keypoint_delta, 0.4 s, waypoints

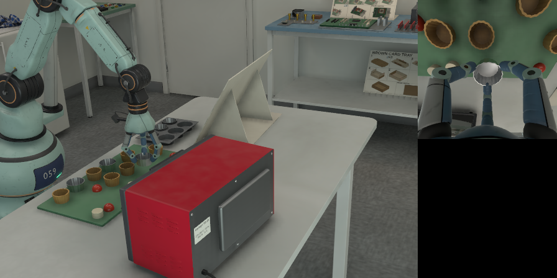R -238 695 1501, 1 100 0, 83 0 55, 49, tips 0 -31 146, 29 17 146, -28 16 146. Base. Camera 1520, -2 40 92, 100 5 0

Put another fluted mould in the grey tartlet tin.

R545499658513499509488499493t500506498i492495498m508495497 B500500500
